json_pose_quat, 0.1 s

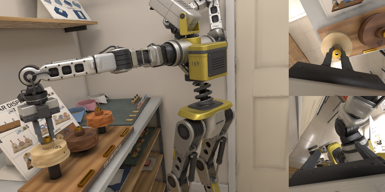R 176 -161 392, -72 -24 -64, -69 19 70, 110. L -33 772 180, 0 0 -100, 15 -99 0, 26. Base. Camera -804 872 467, 81 -53 -26, -57 -82 -11
{"right": {"position": [0.176, -0.161, 0.392], "rotation": [0.385, 0.613, -0.668, -0.172], "gripper": 0.110}, "left": {"position": [-0.033, 0.772, 0.180], "rotation": [0.002, 0.997, 0.074, 0.002], "gripper": 0.026}, "base": [0.000, 0.000, 0.000]}

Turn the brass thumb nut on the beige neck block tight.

{"right": {"position": [0.176, -0.161, 0.393]}, "left": {"position": [-0.035, 0.774, 0.180], "rotation": [-0.001, 0.986, -0.165, 0.004], "gripper": 0.000}}
